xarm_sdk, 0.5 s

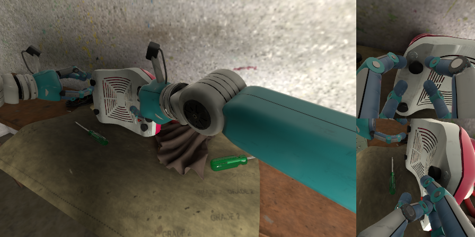R 438 274 154, 35 87 -34, 57 -49 -66, 0, tips 0 20 112, 18 0 130, 0 23 130, -18 0 130. L 488 510 142, 95 -23 -21, 10 -41 90, 36, tips 0 24 123, 24 0 123, 0 -25 123, -24 0 123. Head 26 31. Camera 157 39 327, 77 37 -52, 44 -90 0
right.set_servo_cartesian([437.9, 274.4, 153.9, -117.2, -41.9, -3.1])
right.set_gripper_position(0)
right.move_thumb(0.0, 20.1, 112.3)
right.move_index(17.8, 0.0, 130.4)
right.move_middle(0.0, 23.3, 130.3)
right.move_ring(-17.7, 0.0, 130.3)
left.set_servo_cartesian([488.0, 509.7, 142.1, 103.2, -21.7, 71.7])
left.set_gripper_position(242)
left.move_thumb(0.0, 24.4, 123.2)
left.move_index(24.3, 0.0, 123.3)
left.move_middle(0.0, -24.9, 123.2)
left.move_ring(-24.4, 0.0, 123.0)
head.move(26.0, 31.5)

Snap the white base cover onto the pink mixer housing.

right.set_servo_cartesian([435.9, 274.7, 154.9, -117.1, -42.0, -3.1])
right.move_thumb(0.0, 21.1, 111.3)
right.move_index(18.2, 0.0, 130.1)
right.move_middle(0.0, 20.2, 129.8)
right.move_ring(-17.8, 0.0, 130.3)
left.set_servo_cartesian([488.4, 509.7, 139.5, 103.2, -21.7, 71.8])
left.set_gripper_position(241)
left.move_thumb(0.0, 24.0, 123.3)
left.move_index(24.4, 0.0, 123.2)
left.move_middle(0.0, -25.0, 123.1)
left.move_ring(-24.2, 0.0, 123.0)
